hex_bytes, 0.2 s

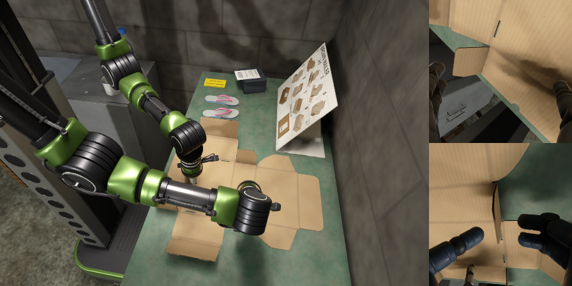R 80 709 353, -4 99 15, -19 14 -97, 36, tips 0 -27 130, 12 26 130, -12 26 130. L -84 721 546, -10 79 61, 13 62 -78, 126, tips 0 75 145, 12 -74 146, -12 -74 146. Base. Camera 804, 0 75 66, 100 0 0

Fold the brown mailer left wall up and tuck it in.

81980A966800800800C118008347E68007EA7F88007EA7F880D87E8AB800800800000800800800800800800800800800800800800
